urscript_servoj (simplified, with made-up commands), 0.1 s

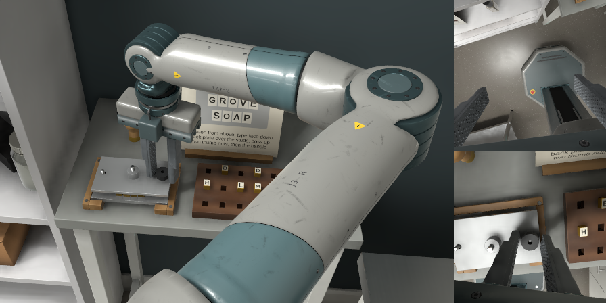R joints 96 35 -100 111 -88 82 -97, 559 -142 952, 0 0 -100, -13 -99 0, 32. L joints -31 140 75 132 139 -82 82, 331 161 1233, 0 0 -100, 0 -100 0, 128. Torso joints 710. Camera 6 -332 1611, 69 9 -72, 19 -98 6
right: servoj([1.6755, 0.6064, -1.7463, 1.9312, -1.5344, 1.4285, -1.7005])
right: rq_move(190)
left: servoj([-0.5465, 2.4416, 1.3063, 2.3082, 2.4286, -1.4242, 1.4316])
left: rq_move(0)
set_torso([0.710])

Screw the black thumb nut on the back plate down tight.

right: servoj([1.6799, 0.6067, -1.7387, 1.9311, -1.5290, 1.4361, -2.3338])
left: servoj([-0.5415, 2.4415, 1.3103, 2.2980, 2.4372, -1.4343, 1.4266])
set_torso([0.705])
